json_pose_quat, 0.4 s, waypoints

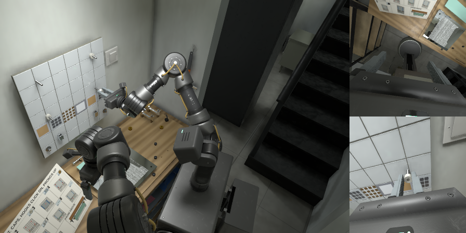R 646 -329 467, 96 -25 -10, -26 -97 -1, 21. L 364 133 524, 0 0 -100, 0 -100 0, 110. Base. Camera 48 507 1315, 18 -69 -70, -93 -35 12
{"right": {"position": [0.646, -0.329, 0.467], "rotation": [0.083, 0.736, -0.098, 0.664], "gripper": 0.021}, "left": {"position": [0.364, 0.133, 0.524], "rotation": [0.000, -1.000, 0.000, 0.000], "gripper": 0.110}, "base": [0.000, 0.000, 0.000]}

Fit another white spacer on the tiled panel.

{"right": {"position": [0.651, -0.330, 0.467], "gripper": 0.011}, "left": {"position": [0.363, 0.134, 0.524]}}
